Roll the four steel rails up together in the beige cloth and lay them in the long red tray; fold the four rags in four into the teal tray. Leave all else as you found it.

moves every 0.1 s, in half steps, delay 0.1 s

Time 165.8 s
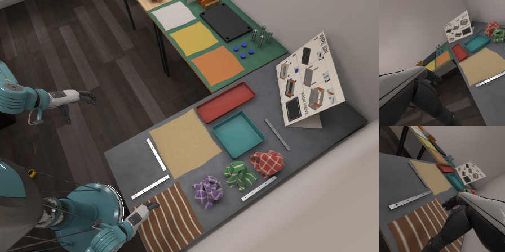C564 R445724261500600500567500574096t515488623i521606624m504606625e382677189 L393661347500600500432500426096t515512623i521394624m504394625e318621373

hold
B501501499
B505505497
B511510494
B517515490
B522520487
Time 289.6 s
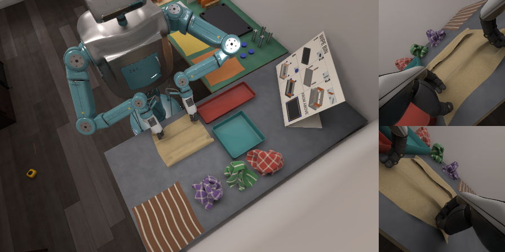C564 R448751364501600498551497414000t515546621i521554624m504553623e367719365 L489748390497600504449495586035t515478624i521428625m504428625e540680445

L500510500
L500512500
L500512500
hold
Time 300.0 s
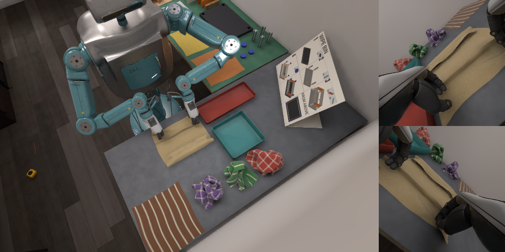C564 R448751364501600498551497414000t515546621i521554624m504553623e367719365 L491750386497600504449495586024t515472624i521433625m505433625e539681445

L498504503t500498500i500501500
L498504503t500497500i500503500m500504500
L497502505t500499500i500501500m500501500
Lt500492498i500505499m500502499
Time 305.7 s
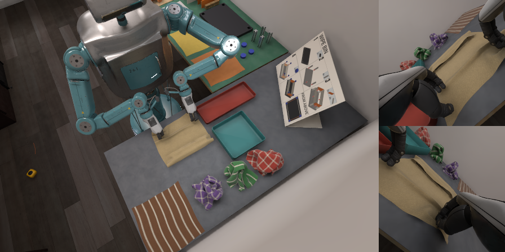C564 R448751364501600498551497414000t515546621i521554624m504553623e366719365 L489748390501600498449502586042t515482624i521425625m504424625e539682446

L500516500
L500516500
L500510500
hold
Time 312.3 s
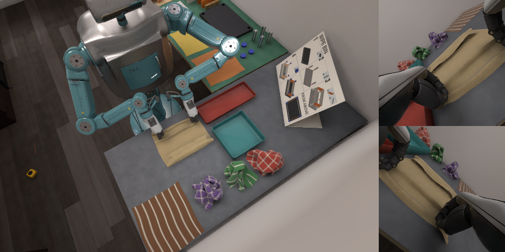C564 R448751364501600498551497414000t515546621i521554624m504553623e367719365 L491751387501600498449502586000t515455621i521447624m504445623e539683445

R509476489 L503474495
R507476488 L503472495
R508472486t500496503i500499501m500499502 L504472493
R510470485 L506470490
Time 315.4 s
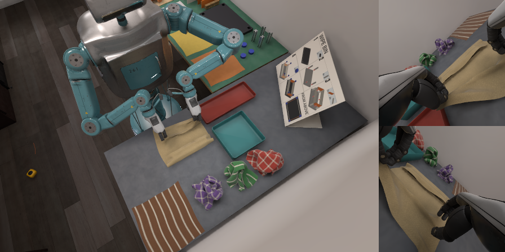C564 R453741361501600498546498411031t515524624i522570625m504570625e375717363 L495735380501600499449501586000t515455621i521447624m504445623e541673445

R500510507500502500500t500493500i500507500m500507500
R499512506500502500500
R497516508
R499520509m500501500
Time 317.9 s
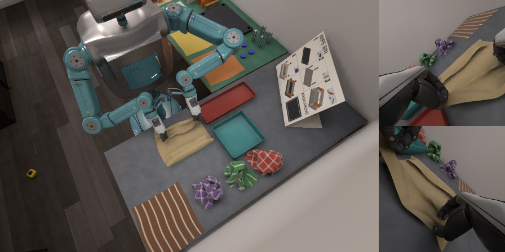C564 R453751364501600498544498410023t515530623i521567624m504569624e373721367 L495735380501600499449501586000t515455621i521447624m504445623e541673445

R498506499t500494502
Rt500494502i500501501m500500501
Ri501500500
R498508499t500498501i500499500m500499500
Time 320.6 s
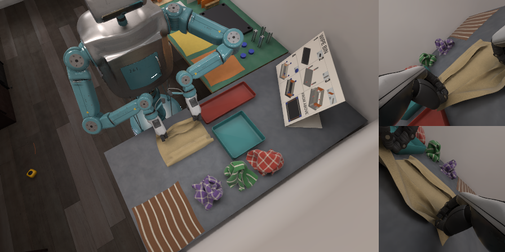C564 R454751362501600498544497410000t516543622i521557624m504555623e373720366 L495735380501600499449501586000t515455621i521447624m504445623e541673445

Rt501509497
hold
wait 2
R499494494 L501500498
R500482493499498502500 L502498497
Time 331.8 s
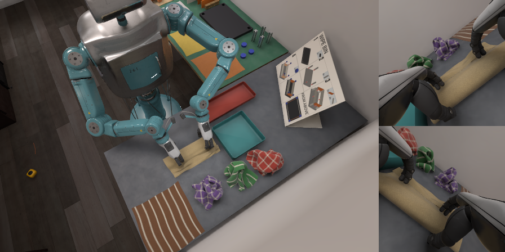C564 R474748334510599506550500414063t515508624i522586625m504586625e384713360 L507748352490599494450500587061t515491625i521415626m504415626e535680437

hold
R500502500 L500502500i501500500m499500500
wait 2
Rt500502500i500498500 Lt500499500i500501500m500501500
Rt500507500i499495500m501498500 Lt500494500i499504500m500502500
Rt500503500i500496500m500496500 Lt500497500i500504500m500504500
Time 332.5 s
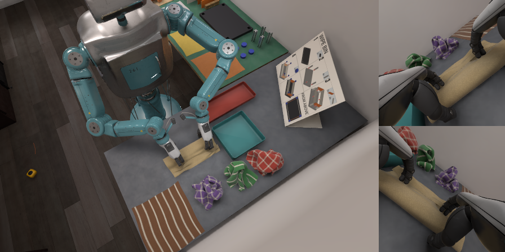C564 R474749334510599506550500414061t515509624i522585625m504586625e384713360 L506750352490599494450500587061t515491625i521415626m504415626e535680437

Rt500507500i500495500m500497500 Lt500492500i500505500
Rt500499500i500499500 Lt500501500i500501500m500502500
Rm500499500 Lt500501500
Rt499500500i500499500 Lt500499500i500502500m500501500
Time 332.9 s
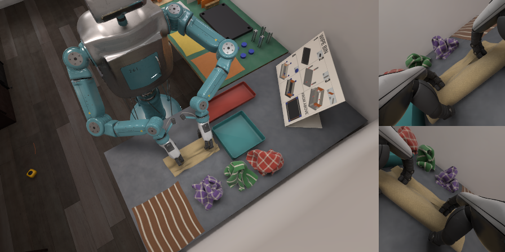C564 R474749334510599506550500414054t515513624i521581625m504583625e384713360 L506750352490599494450500587053t515487625i521419626m504418626e535680437

Rt500505500i500496500m500498500 Lt500493499i500505499m500503499
Rt500501500i500499500m500498500 Lt501489499i500507499m500504499
Rt500503500i500498500 Lt501490499i500506499m500504499
Rt500507500i500495500m500496500 Li500505500m500504500
Rt500501500i500499500m500499500 Lt500498500
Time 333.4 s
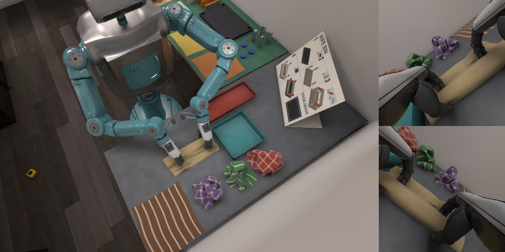C564 R474749334510599506550500414049t515516624i521578625m504581625e384713360 L506750352490599494450500587038t516477624i521426625m504422625e535680437

Rt500506500i500496500m500497500 Li500501500m500502500
Rt501511498i500492499m500495499 Lt499502500i500499500
Rt501519496i499487498m500492499 Lt499504501i500498501m500501501
Rt501518496i499487498m500492499
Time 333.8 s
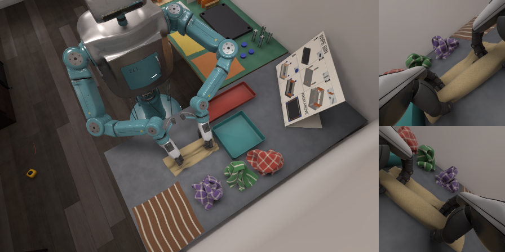C564 R474749334510599506550500414035t516525624i521572625m504577625e384713360 L506750352490599494450500587037t515478624i521427625m504425625e535680437

Rm500493499 Lt500501500m500499500
Rt501511498i500490499 Lt501493499i500504499m500502499
Rt501508499i500492499m500497500 Lt501487498i500508499m500503499
Rt500506499i500494499m500498500 Lt501487497i500508498m500504499
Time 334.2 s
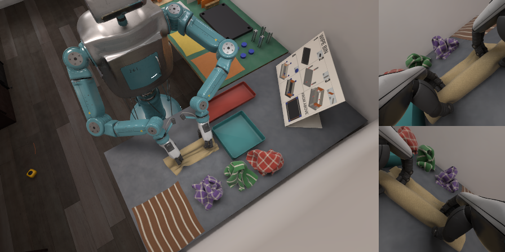C564 R474749334510599506550500414030t515526624i521571625m504572624e384713360 L506750352490599494450500587036t515477624i521428625m504426625e535680437

Rt500505499 Lt501484496i500510498m500505499
Rt500504499i500495499 Lm500505499
Rt500503499i500496499m500499500 Lt501488497i499509498
Rt500502500 Lt501489498i499508499m500502500
Ri500497500 Lt501491498i499507499
Rt500502500 Lt501492499i500506499
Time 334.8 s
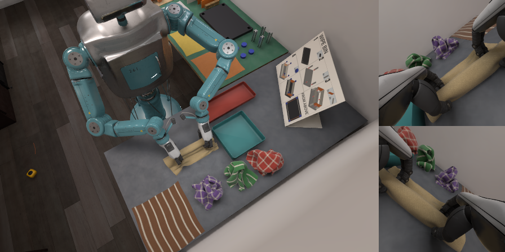C564 R474749334510599506550500414031t515525624i521570626m504571625e384713360 L506750352490599493450500587030t515474624i521430625m504429625e535680437

Lt501494499i500505499m500501500
Lt500496499i500504499
Rt500505499i500496499 Lt501493499i500505499m500502500
Rt501513497i500490497m500496499 Lt501484496i500511497m500505499
Rt502523493i500483495m500493498 Lt503474492i499517495m500508498
Rt502528490i499480494m501491497 Lt503472490i499519494m500509497
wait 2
R500496500 L500496500
R500492500t503528490 L500492500
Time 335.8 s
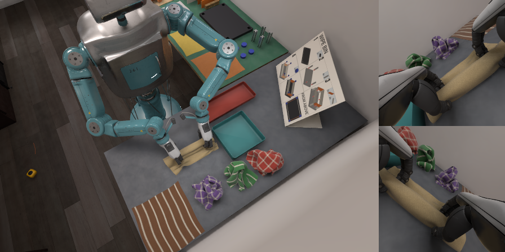C564 R474749334510599506550500414029t515526624i521570625m505570625e384713360 L506749352490599494450500587029t515473624i521430625m504430625e535680437

R501490498 L500490500t503472490
R500488500t503529490i500479494m500491497 L500486500m501509497
R500486500 L500486500i500520494
R500486500 L500488500
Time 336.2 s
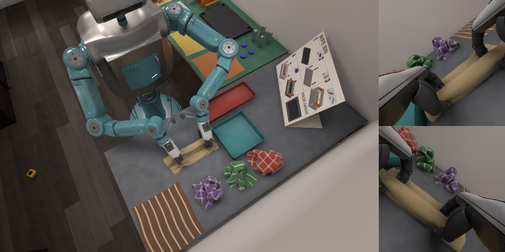C564 R474748334510599506550500414029t516526624i521570625m505570625e384713360 L506748352490599494450500587029t515473624i521430625m504430625e535680437

R500488500m500490497 L500488500
R500488500 L500488500
R500486500 L498486499
R499488502 L500488500
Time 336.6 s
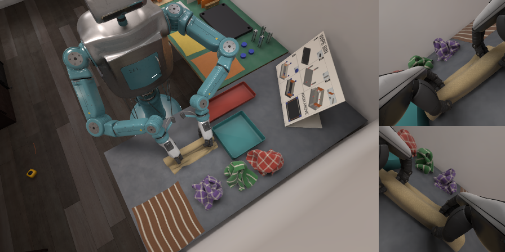C564 R474745333510599506550500413029t516525624i521570626m505570625e385712359 L507745352490599494450500587029t515473624i522430625m504430625e536678438

L500492500
hold
R500496500 L500496500
hold
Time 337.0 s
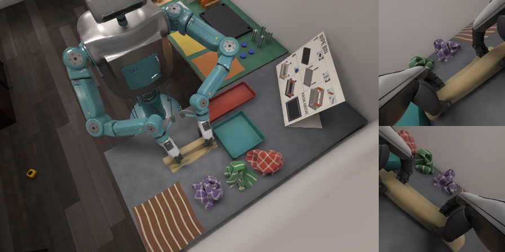C564 R474744333510599506550500413029t516525624i521570626m504570625e385712359 L507745352490599494450500587029t515473624i522430625m504430625e536678438

hold
hold
hold
hold
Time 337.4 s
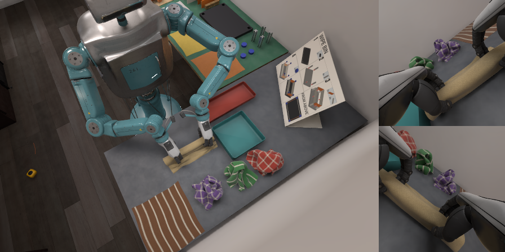C564 R474744333510599506550500413029t516525624i521570626m504570625e385712359 L507745352490599494450500587029t515473624i522430625m504430625e536678438

hold
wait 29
R497488501 L497488501
R496478500 L496478500
R494472499 L494472499
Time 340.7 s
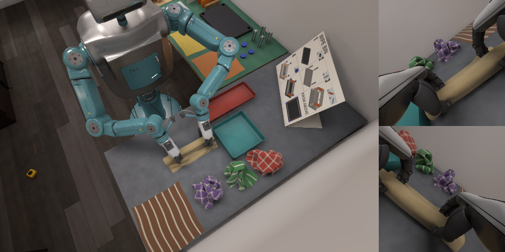C564 R474743333510599506550500414029t516525624i521570626m504570625e385711358 L506744352490599494450500587029t515473624i522430625m504430625e536677438

R494474499 L493472500
R494474501 L493472503
R494474506 L492474505
R490474513 L490476508
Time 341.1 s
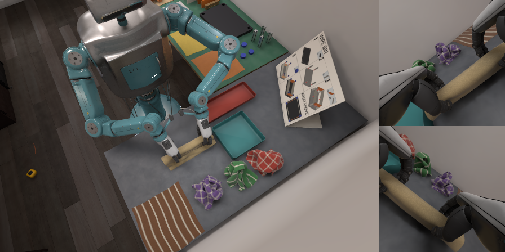C564 R473739333510599506550500414029t516525624i521570626m504570625e384710358 L505739352490599494450500587029t516473624i522430625m504430625e537675438

R487476518500502500500 L489476514500502500500e507482504
R486476522 L486476519
R485478524500502500500 L486476522500502500500
R484480525e492496497 L485478524
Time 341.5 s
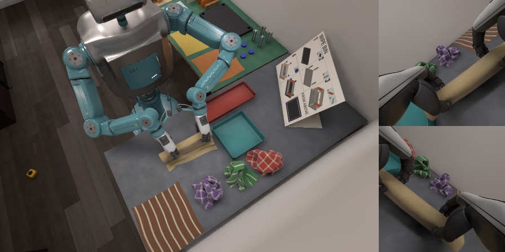C564 R470733337510599506549500413029t516525624i521570626m504570625e383710357 L503734355490599494451500587029t515473624i522430625m504430625e538672439

R485482528500502500500e492498497 L486482527502502501500
R483486534 L485486531
R483492539502502501500 L483492534500502500500
R482492541 L483494539500504500500
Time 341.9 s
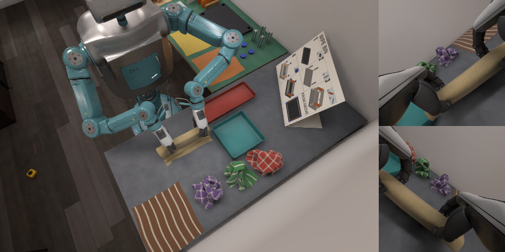C564 R466731344511599506548500412029t516525624i521570626m504570625e381711358 L499731361489599494452500588029t515473624i522430625m504430625e540671442

R483494543500502500500 L483494539500504500500
R483496543500504500500 L485496540
R485496543 L487496539500502500500
R494496543500502500500 L495496539500504500500e512494526
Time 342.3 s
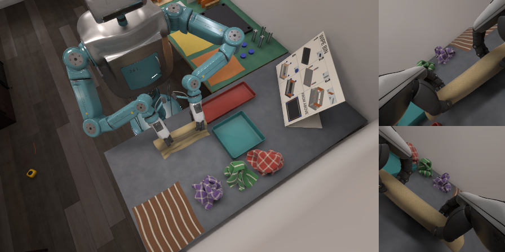C564 R463730353511599506546500411029t516525624i521570626m504570625e381714360 L496730370489599494454500589029t516473624i522430625m504430625e542672447

R502496542 L502498539e513492529
R510496541500502500500 L511496540e514492535
R516498543 L515498540502502501500
R517498544500502500500e535502512 L518498539502504501500
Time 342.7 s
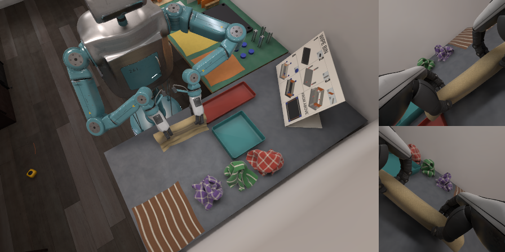C564 R464730362511599505544500410029t515525624i521570626m504570625e385716363 L497730378489599494455500589029t516473624i522430625m504430625e545671454

R517496544e533492504 L518498539
R517496544500502500500e533486499 L518496539500504500500
R518496539502502501500e532490506 L517496537
R510498525502502501500e522498507 L511498524
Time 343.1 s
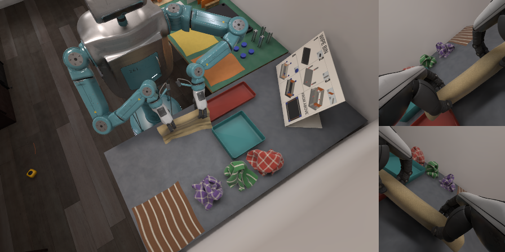C564 R467730371511599505543500410029t515525624i521570626m504570625e392714364 L501730387489599495457500590029t516473624i522430625m504430625e548669465

R504498509 L502498508
hold
hold
Rt503530490
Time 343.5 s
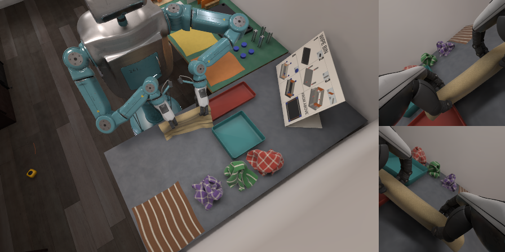C564 R468730373511599506542500409029t515525624i521570626m504570625e393715365 L502730389489599495458500591029t516473624i522430625m504430625e548669466

hold
hold
hold
hold
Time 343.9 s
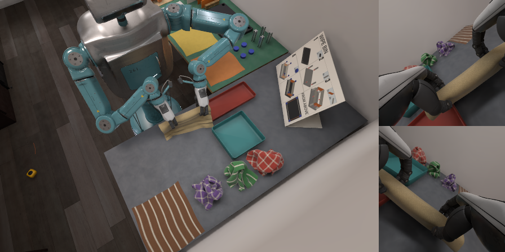C564 R468730373511599506542501409029t515525624i521570626m504570625e393715365 L502730389489599495457500591029t516473624i522430625m504430625e548669466

hold
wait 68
R500488500495500497500 L500488500495500497500
R501480498492500495500 L501480498492500495500
R501478498490500494500 L501476498490500494500
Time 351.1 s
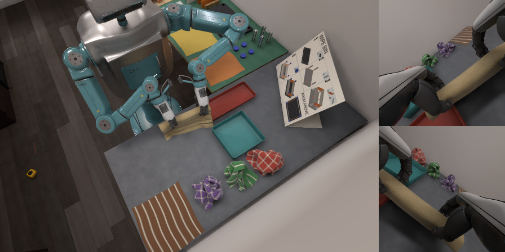C564 R468728373513599503542497409029t515525624i521569626m504570625e393714364 L502728388491599492457504590029t516473624i522430625m504430625e548669466

R501478498490500494500i499479494 L501476498490500494500
R501478498490500494500 L501476498490500494500
R501478498490500494500m500489497 L501476498490500494500
R501478498490500494500i499478493 L501476498490500494500
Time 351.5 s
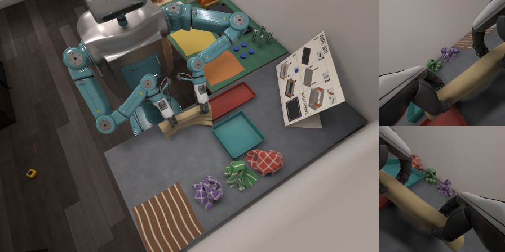C564 R469724372517598495542488410029t515525624i522569626m504570625e394713363 L503724387495599484458513590029t516473624i522430625m504430625e548669468

R501480498490500494500t503531489 L501476498492500495500
R500486500
hold
hold
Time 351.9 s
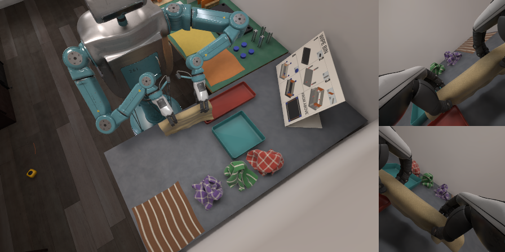C564 R469722371520598491541483410029t515525624i522569626m504569625e395712363 L503721387498598480458517589029t516474624i522430625m504430625e548669468

hold
hold
hold
hold
hold
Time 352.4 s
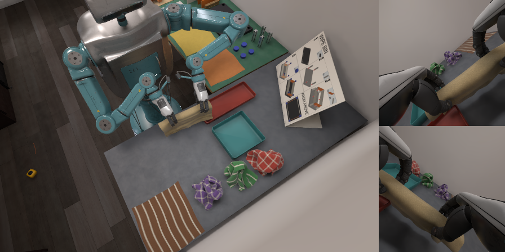C564 R469722371520598491541483410029t515525624i522569626m504569626e395712363 L503721387498598480458517589029t516474624i522430625m504430625e548669468

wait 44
B500501501
B500502502
L499496502 B499504502
B499505503
B499506504
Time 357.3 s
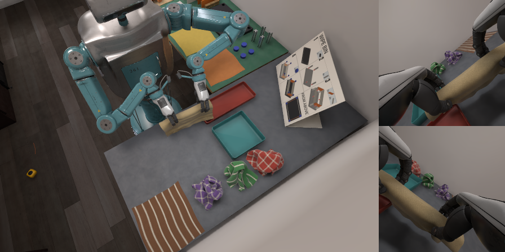C564 R471722372520598491542483411029t515525624i522569626m504569626e396712364 L505721388498598480457517589029t516474624i522430625m504430625e549669470

B499508505
B499509506
B498509507
B498509507
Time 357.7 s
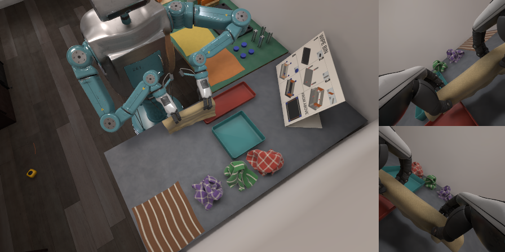C564 R474722375520598491543483411029t515525624i522569626m504569626e400712365 L508721392498598480456517588029t516474624i522430625m504430625e551669474

B498510506
B499510506
L500498500 B499509507
B499509507
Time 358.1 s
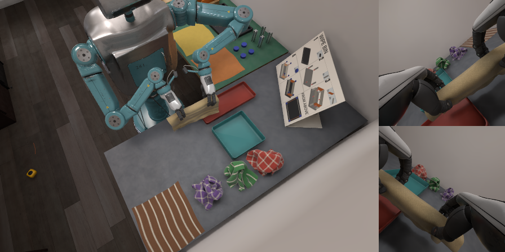C564 R480722380520598492545483412029t515525624i522569626m504569626e407712369 L513721397498598480454517587029t515474624i522430625m504430625e555669481

B498509506
B498508505
B499506504
B499505504
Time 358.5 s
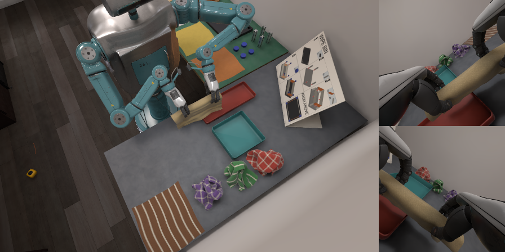C564 R484722384520598492546483413029t515525624i522569626m504569626e411712371 L517721402499598480453517586029t515474624i522431625m504430625e557669486

B499504503
B500503502
hold
hold
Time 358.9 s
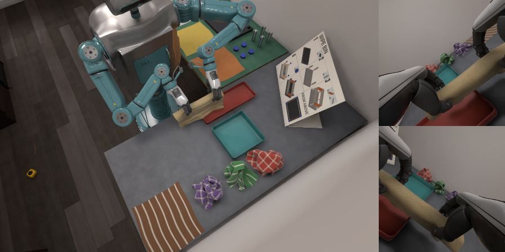C564 R486722386521598492547483413029t515525624i522569626m504569626e412712372 L519721404499598480452517586029t515474624i522431625m504430625e558669487

B500502501
B499504502
B499505503
B499506504
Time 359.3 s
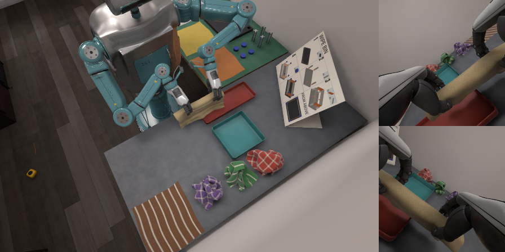C564 R488722387521598492548483414029t515525624i522569626m504569626e414712373 L520721405499598480452517586029t515474624i522431625m504430625e559669489

B499507505
B499508506
B498509506
B498509507
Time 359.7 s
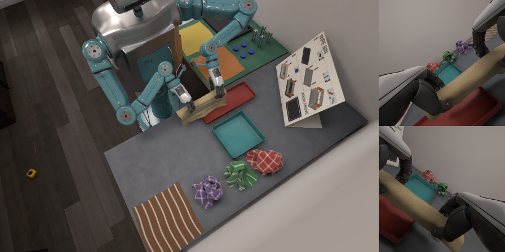C564 R491722390521598493549483414029t515525624i522569626m504569626e418712375 L524721409499598480450517585029t515474624i522431625m504430625e562669494

B498510507
B499510507
B499510506
B499509506
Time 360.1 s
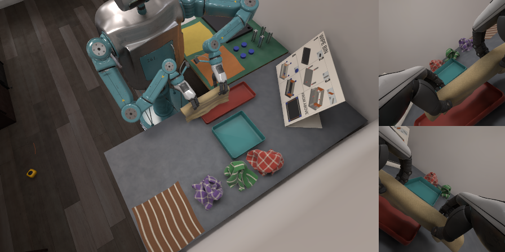C564 R496722394521598493551483415029t515525624i522569626m504569626e422712377 L528721414500598480449517584029t515474624i522431625m504430625e564669499

B498508506
B498508506
B499507505
B499505504
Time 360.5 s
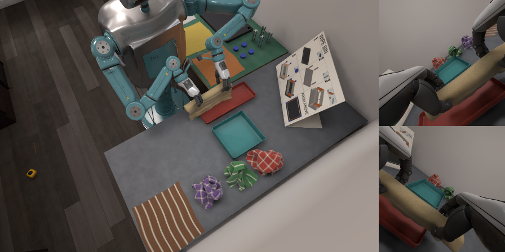C564 R500722399521598494552483416029t515525624i522569626m504569626e428712381 L532721419500598480447517583029t515474624i522431625m504430625e566669505

B499504502
B500503501
hold
B500501501
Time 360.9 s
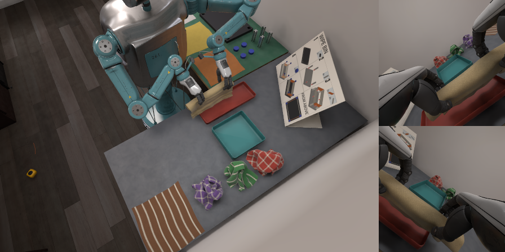C564 R502722401521598494553483417029t515525624i522569626m504569626e429712382 L534721421500598480446517583029t515474624i522431625m504430625e567669507

B499503503
B499506505
B499508505
B499509505
